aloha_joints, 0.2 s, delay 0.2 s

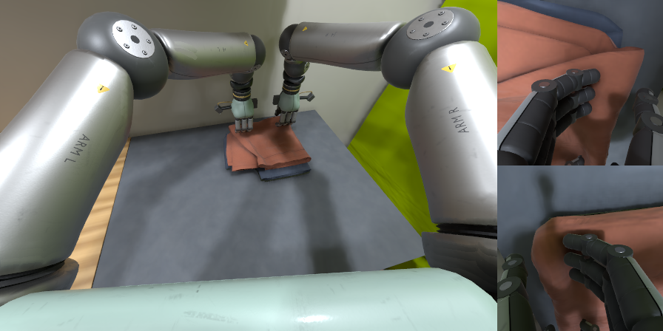R joints 112 11 -130 58 -70 36 -54, 689 -171 69, 2 1 -100, -99 -17 -2, 50, tips 0 -79 144, 23 -8 141, 0 -11 141, -23 -8 141. L joints 113 -11 -133 52 -65 45 -15, 656 -2 68, 0 0 -100, 98 17 0, 51, tips 0 78 144, 23 12 140, 0 10 140, -23 9 141. Torso joints 592. Base. Head -3 52. Camera 137 3 513, 61 -4 -79, -5 -100 1
[1.975, -0.186, -2.319, 0.912, -1.127, 0.793, -0.267, 0.40, 0.000, 0.078, 0.144, 0.023, 0.012, 0.140, 0.000, 0.010, 0.140, -0.023, 0.009, 0.141, 1.960, 0.197, -2.262, 1.010, -1.217, 0.633, -0.936, 0.39, 0.000, -0.079, 0.144, 0.023, -0.008, 0.141, 0.000, -0.011, 0.141, -0.023, -0.008, 0.141, 0.592, 0.000, 0.000, 0.000, -0.051, 0.908]

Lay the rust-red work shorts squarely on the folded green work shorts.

[2.025, -0.156, -2.276, 0.979, -1.138, 0.743, -0.245, 0.40, 0.000, 0.078, 0.144, 0.023, 0.012, 0.141, 0.000, 0.010, 0.141, -0.023, 0.009, 0.140, 2.003, 0.230, -2.231, 1.067, -1.225, 0.601, -0.909, 0.39, 0.000, -0.078, 0.144, 0.023, -0.008, 0.141, 0.000, -0.011, 0.140, -0.023, -0.008, 0.141, 0.592, 0.000, 0.000, 0.000, -0.051, 0.906]
